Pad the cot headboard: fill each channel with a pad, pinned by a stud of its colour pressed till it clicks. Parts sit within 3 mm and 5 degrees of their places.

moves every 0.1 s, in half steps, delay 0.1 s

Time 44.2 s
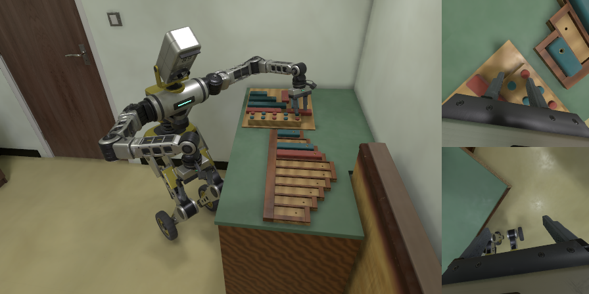C537 R462688442500600500423500436110e392643456 L590694590508598480407500465047e533651650

L508500610504542501500
L509500609504542501500
L508500610504542501500
L507502604504540501500e482498516
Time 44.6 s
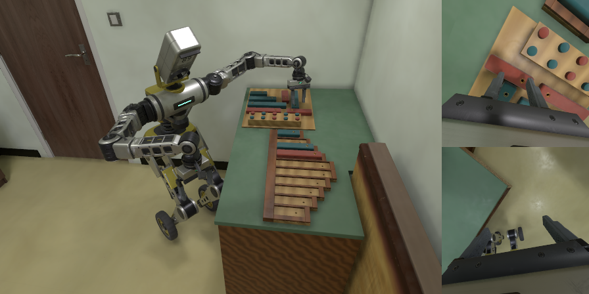C537 R462688442500600500423500436110e392643456 L592694614501598481400500494047e527647656

L508508597503536500500
L506514580503530500500
L505524563503520500500
L502528541503512500500
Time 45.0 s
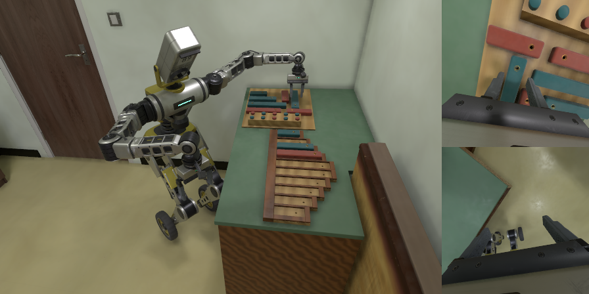C537 R462688442500600500423500436110e392643456 L593697631497598482401500516047e525647658

L502526523
L502518510
L500508503
L500504500
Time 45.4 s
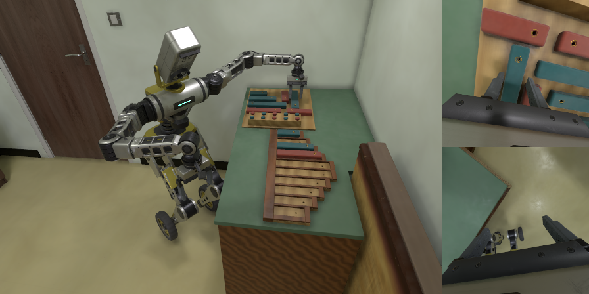C537 R462688442500600500423500436110e392643456 L594701634497599483402500518047e524647658

hold
hold
hold
L498514499500498500510
L500526497
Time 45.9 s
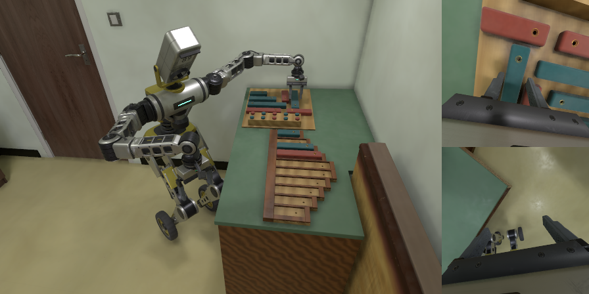C537 R462688442500600500423500436110e392643456 L594701634497599483402500518047e524647658

L500532500500498500500
L500532500
L500526500
L501516498
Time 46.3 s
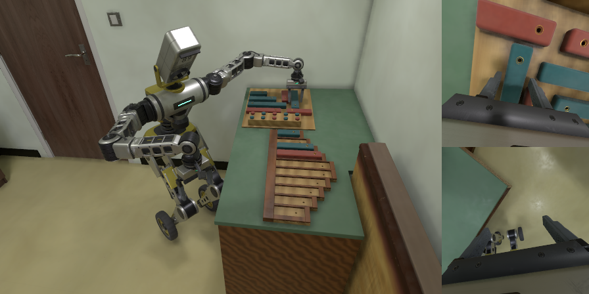C537 R462688442500600500423500436110e392643456 L593708634497599483401500517057e525647658

hold
L500502500
hold
hold
L500500500500500500460
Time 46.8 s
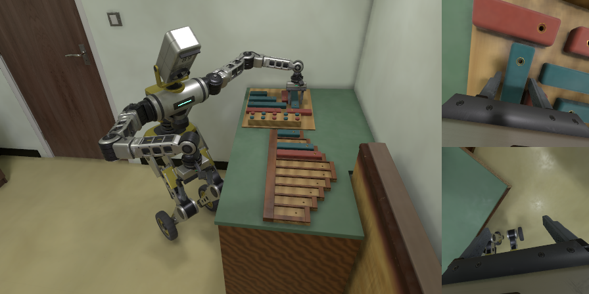C537 R462688442500600500423500436110e392643456 L593709634497599483401500517057e525647658

L500498500500500500460
L500498500500500500460
L500500500500500500490
L500498500500500500490
L500488500500500500490
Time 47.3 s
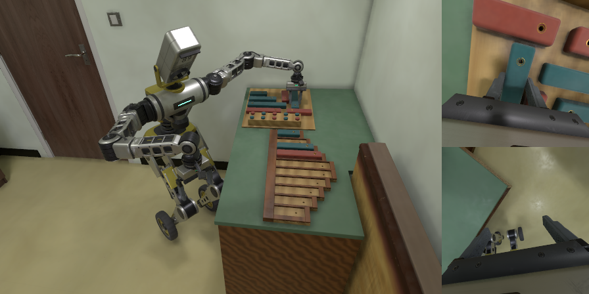C537 R462688442500600500423500436110e392643456 L593709634497599483401500517043e525647658

L500476500
L499460502
L500450497
L499442473500494500500
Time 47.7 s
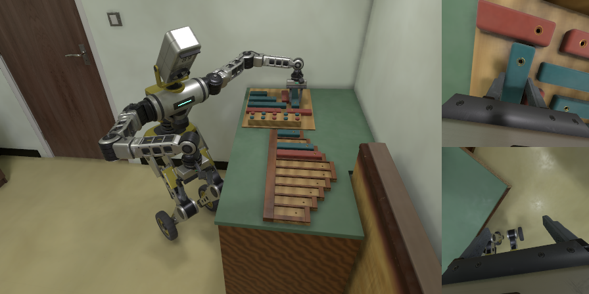C537 R462688442500600500423500436110e392643456 L593703634497599483401500517043e524646658

L498440446500488500500
L496458417500478500500
L496480398500468500500
L494496388500464500500
